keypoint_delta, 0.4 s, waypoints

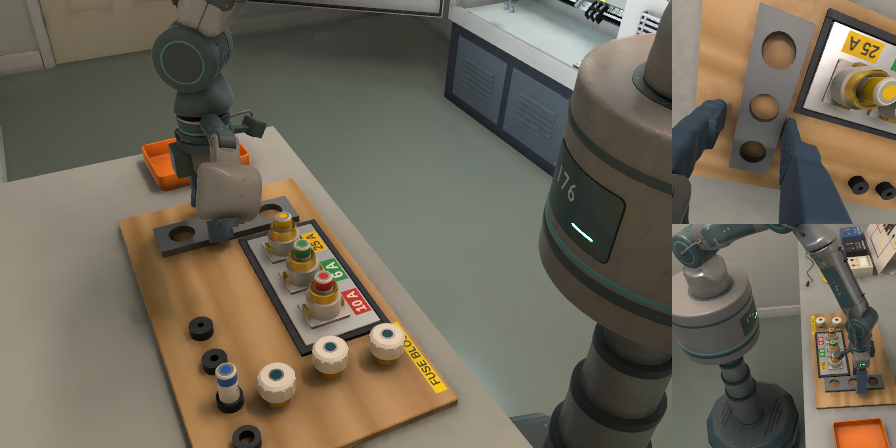R -155 531 695, 2 100 -4, 42 -4 -91, 68. Camera 566, 0 60 80, 100 0 0

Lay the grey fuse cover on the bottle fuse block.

R500511502
